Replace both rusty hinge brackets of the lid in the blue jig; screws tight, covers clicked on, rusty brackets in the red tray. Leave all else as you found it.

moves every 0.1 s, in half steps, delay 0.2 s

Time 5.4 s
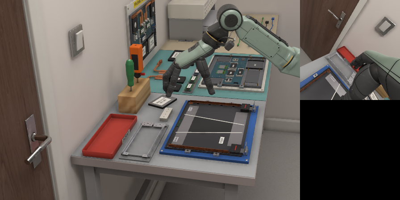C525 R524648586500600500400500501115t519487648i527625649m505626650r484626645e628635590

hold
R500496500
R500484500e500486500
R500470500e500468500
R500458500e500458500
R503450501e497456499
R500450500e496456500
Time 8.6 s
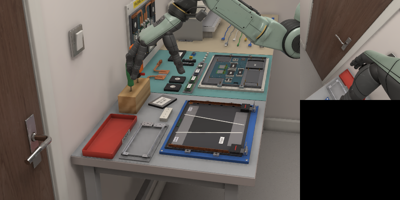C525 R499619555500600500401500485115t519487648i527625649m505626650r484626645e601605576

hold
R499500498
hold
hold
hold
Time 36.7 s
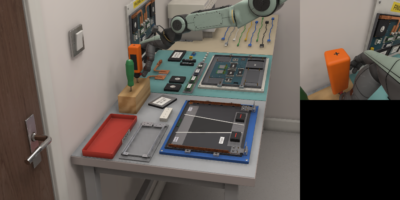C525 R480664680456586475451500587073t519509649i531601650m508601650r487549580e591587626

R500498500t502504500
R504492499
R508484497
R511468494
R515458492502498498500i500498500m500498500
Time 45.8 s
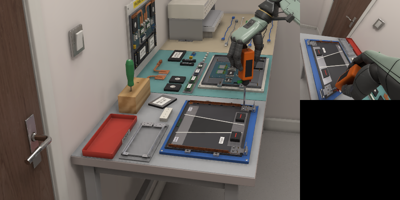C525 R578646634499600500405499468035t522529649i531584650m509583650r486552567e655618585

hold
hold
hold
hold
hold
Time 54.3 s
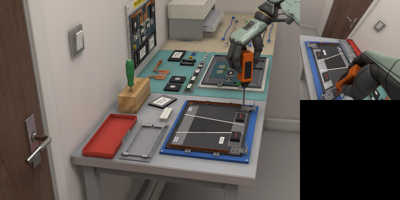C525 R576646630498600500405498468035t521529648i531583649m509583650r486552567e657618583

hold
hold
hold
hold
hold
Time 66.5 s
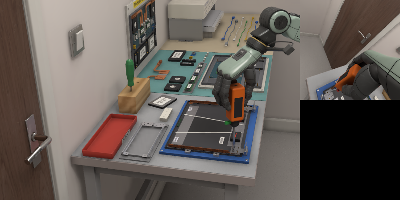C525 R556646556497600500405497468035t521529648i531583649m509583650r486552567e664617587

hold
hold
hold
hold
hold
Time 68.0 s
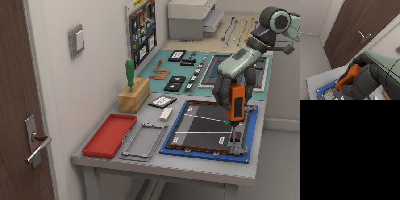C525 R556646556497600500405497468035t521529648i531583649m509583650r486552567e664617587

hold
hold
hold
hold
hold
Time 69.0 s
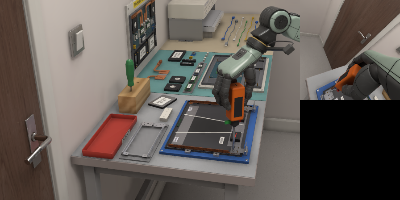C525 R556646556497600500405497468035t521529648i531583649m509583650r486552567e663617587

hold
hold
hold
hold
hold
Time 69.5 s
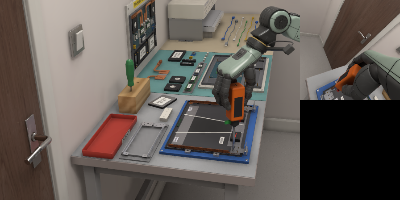C525 R556646556497600500405497468035t521529648i531583649m509583650r486552567e663617587

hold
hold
R502512502
R502508502
R500504500
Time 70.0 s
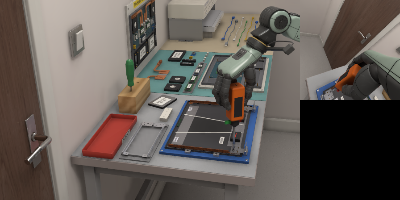C525 R556646556497600500405498468035t521529648i531583649m509583650r486552567e664617587

R500500500
hold
hold
hold
hold
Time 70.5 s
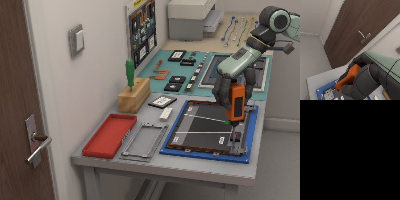C525 R556645556498600500405498468035t521529648i531583649m509583650r486552567e664617587

R500498500
R500496500
R500492500
R500488500
R500482500
R500478500
R500480500
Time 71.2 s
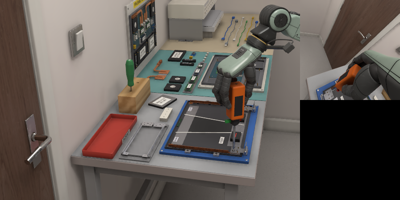C525 R556644556498600500405498468035t521529648i531583649m509583650r486552567e663617587

R500484500
R500490500
hold
hold
R500490500
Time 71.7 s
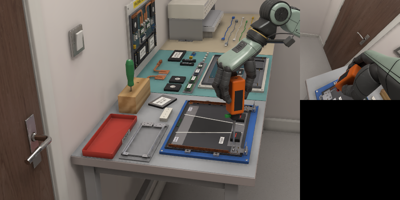C525 R556640556498600500405498468035t521529648i531583649m509583650r486552567e661618586

R498478502
R492468515500502500500
R483466531500504500500
R468474556500508500500
R459486573500510500500
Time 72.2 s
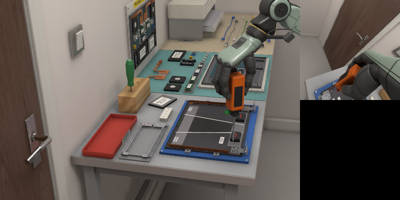C525 R555635559498600500405498469035t521529648i531583649m509583650r486552567e658618586

R453490584500510500500
R449490589500512500500
R449492589502512500500
R451492589502512500500
R451490589502512502500
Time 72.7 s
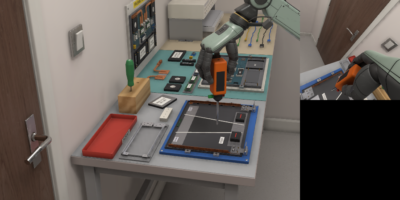C525 R542632580498600499403498478035t521529648i531583649m509583650r486552567e645617586

R449490589502512502500
R449490587500512502500
R449490589500512500500
R451490589502512500500
R451490589502514502500
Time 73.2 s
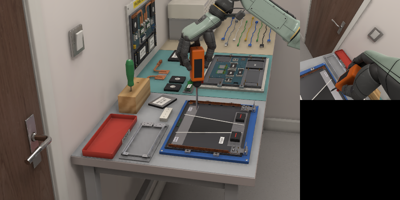C525 R528630604498600499401498489035t521529648i531583649m509583650r486552567e630614593

R449490589502514502500
R449488587502512502500
R449488587502512502500
R449490587500512502500
R449490589500512502500
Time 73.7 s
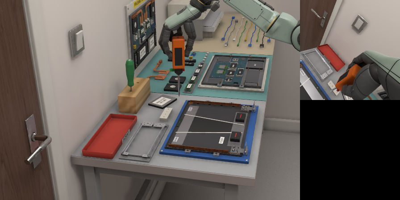C525 R515628629498600500400498500035t521529648i531583649m509583650r486552567e615608603

R451490589502512500500
R449490585502512502500
R444490582502512502500
R437494577502512502500
R428496568502512502500
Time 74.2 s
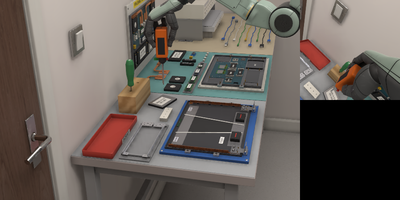C525 R501626653498600500401498511035t521529648i531583649m509583650r486552567e601596616

R428498554502512502500
R432500541500510502500
R446506527500508502500
R462510518503506504500
R479514507
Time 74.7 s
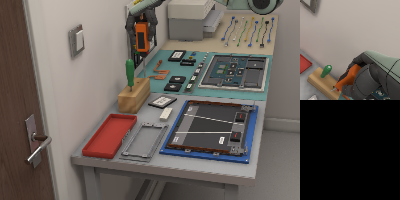C525 R482627670499600500402499521035t521529648i531583649m509583650r486552567e586579626

R492516499
hold
R499502496
Rt504547481i497477493
hold
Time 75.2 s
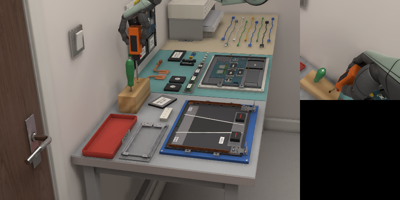C525 R478630672498600501403498523035t521529648i531583649m509583650r486552567e585577626

hold
hold
hold
R502496498
hold
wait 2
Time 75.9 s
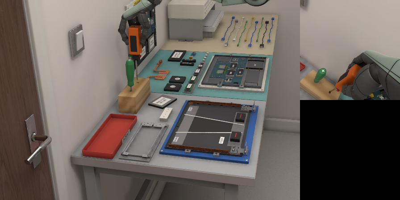C525 R478630671498600501403497523035t521529648i530584650m509583650r486552567e585577626

R500504500
R502510502
R502514502
R500514500
R500518500
R502522500
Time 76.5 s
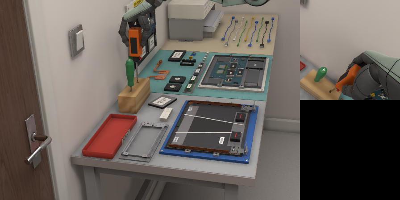C525 R479633672498600501403498523035t521529648i530583650m509583650r486552567e585577626

R502532500500500500500
R502544500
R500544500
R500538500
R500526498
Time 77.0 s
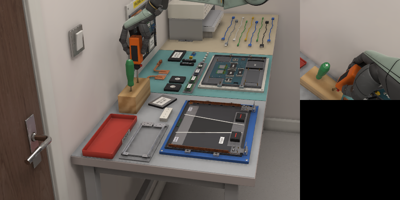C525 R479643672498600501403498523035t521529648i530583650m509583650r486552567e584576626

R502518498500500500500
hold
hold
hold
hold
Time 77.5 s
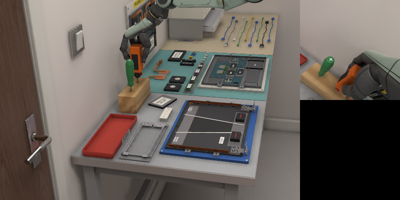C525 R479649672498600501403498523035t521529648i530583650m509583650r486552567e583575627

R500500500t501525493i499488497m499488496
Rt499500500i500499500m500499500
Rt500499500i500501500m500501500
hold
Rt501501500i500501500m500501500
Ri500501500m500501500
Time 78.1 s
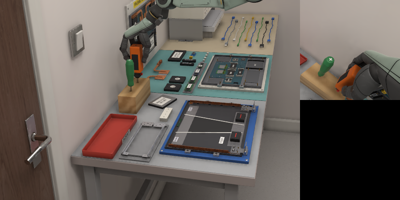C525 R478649672498600501403498523040t520526649i531585650m509584650r486552567e583575627

Rt500497500i500505500m500504500r500500501
Rt499492499i500509500m500509499r500498506
Rt499490499i500511500m500510499r500496508
Rt499492500i500510500m499509500r500497508
Ri500505500m499504500r500499507
Ri500501500
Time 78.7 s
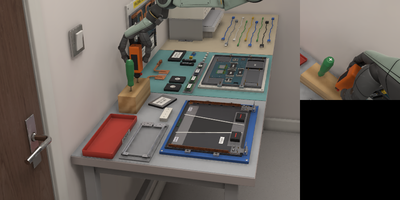C525 R479649672498600501403498523060t520517648i531597650m509595650r487548575e583575627

Ri500498500
Rr500500501
Rt500501500r500500501
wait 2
R504496510
R507492521
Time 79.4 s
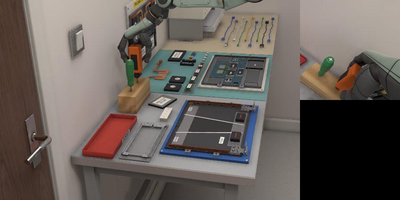C525 R479649672498600501403498523062t519515649i531597650m508597650r487548580e583575627

R513488541
R519484554
R532482552
R549486539
R554492512
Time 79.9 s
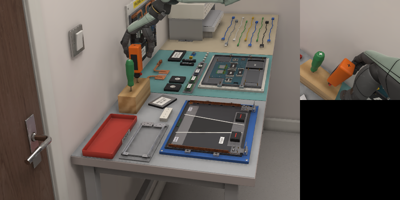C525 R483645682498600501403498523062t519516649i531597650m508597650r486548580e585573632

R553498490
R551502480
R553504477
R557504479
R552504482
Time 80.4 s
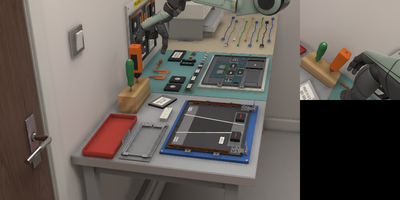C525 R498645681497600501403497523062t519516649i531597650m508597650r486548580e599590627

R536502486
R521502491
R507500495
hold
hold
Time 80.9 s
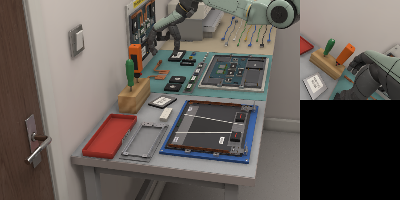C525 R507645678498600501403498523062t519516649i531597650m508597650r486548580e606597623

R500500500
hold
hold
Rt500497501i499503501m500496499
Rt500489502i496512502m499477488
Rt500480501i493519501m499460465
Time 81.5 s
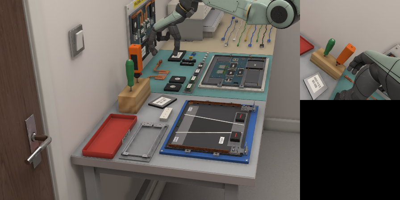C525 R506645678498600501403498523062t519516649i531597650m508597650r486548580e606597623

Rt500477498i493522498m500463453
Rt500482497i493516496m501480456
Rm501494478
Ri497503499m500497491
Rm500500495
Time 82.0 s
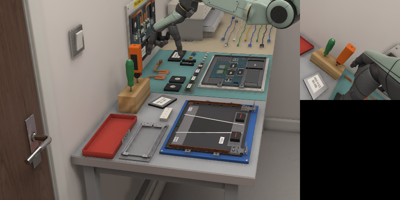C525 R506645678498600501403498523080t519489648i521623649m508553597r486548580e606597623

hold
Rt500502501i500493502
R504502497t500505502i500490502
R509504493502502500500t500508501i500488501
R518508487502506500500t500510501i500489500
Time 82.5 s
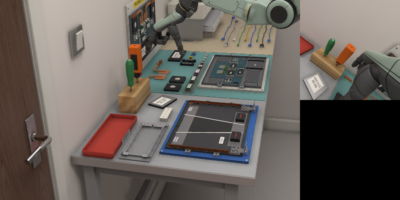C525 R506645678498600501403498523080t519487648i520622649m508552590r486548580e606597623

R525510482504508497500t500510500i500489500
R535514476506510497500t500510500i500489499
R540518471508514497500t500511500i500489493
R547524464508516497500t500510499i501490487
R554526459510516496500t500510493i502491483
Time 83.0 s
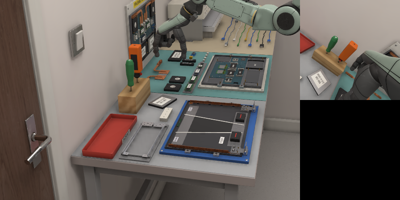C525 R513648674499600504405498530055t520503649i520602649m508552590r486548580e614604615

R558526456510518496500t501510487i502491487
R560528458509520494500t502510482i502491493
R560528458509520494500t502509486i501490498
R560528458509518494500t501509492i501490500
R558530456510518496500t500510497i501489500
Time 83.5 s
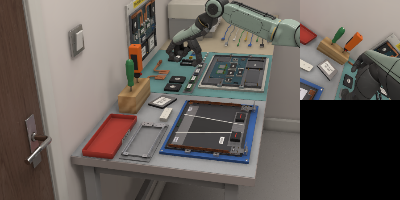C525 R529655663504599513411498546030t522520634i522586630m508552590r486548580e630613600

R558530456512518496500t500509499i500495500
R560528458511518494500i501495500
R560528458509520494500t500506500
R558530458509520494500t500507500
R558530458509518494500t501502499i501494498m500500499r500500499
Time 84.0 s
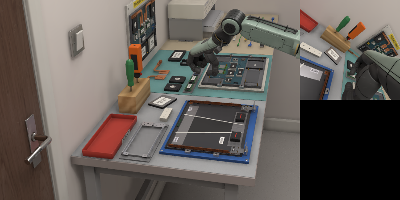C525 R546663652510597521421495561011t522533629i524575631m508552590r486548580e646617589

R558528458510518496500t501498500i500499500m501500500r500501500
R560528458510520496500t500500501r500500501
R560528458509520494500t499503501m500500501r500500501
R556528459509518494500t500504500
R551526462507516495500t501506497i501494497m500500499r500500498
